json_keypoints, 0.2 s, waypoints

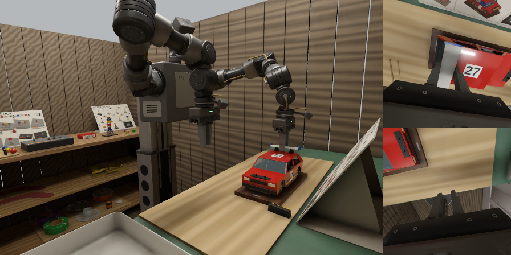R 397 -283 1046, 0 0 -100, -9 -100 0, 19. L 578 35 982, 1 -1 -100, -11 -99 0, 31. Base. Camera 787 -906 1215, -57 80 -16, 82 58 -3
{"right": {"points": [396.7, -282.9, 1166.1, 398.5, -263.2, 1046.1, 395.0, -302.4, 1046.1]}, "left": {"points": [576.3, 36.0, 1101.6, 575.0, 10.1, 981.7, 580.5, 60.6, 981.5]}, "base": [0.0, 0.0, 0.000]}

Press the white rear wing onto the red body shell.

{"right": {"points": [398.2, -282.8, 1165.5, 399.7, -263.1, 1045.5, 396.3, -302.4, 1045.5]}, "left": {"points": [576.9, 35.6, 1091.4, 576.9, 25.1, 971.5, 579.1, 45.3, 971.4]}, "base": [-0.1, 0.0, 0.001]}
